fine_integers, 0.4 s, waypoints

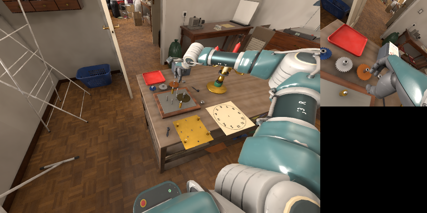R 625 -332 944, 0 0 -100, 98 -18 0, 29, tips 15 25 125, 24 69 125, 7 69 126, -10 41 66, -21 39 59. Base. Head -20 50. Camera 126 -31 1352, 60 -22 -77, -34 -94 0
62455,-33196,94356,-24080,-20120,-50,2942,1534,2460,12451,2390,6884,12525,658,6920,12558,-962,4053,6551,-2104,3895,5934,0,0,0,-3479,8737

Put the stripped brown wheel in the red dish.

51660,-32516,95762,-24112,-19945,2,2927,1520,2436,12452,2391,6906,12529,661,6910,12561,-969,4057,6484,-2095,3960,5866,-7,-1,1,-3475,8731
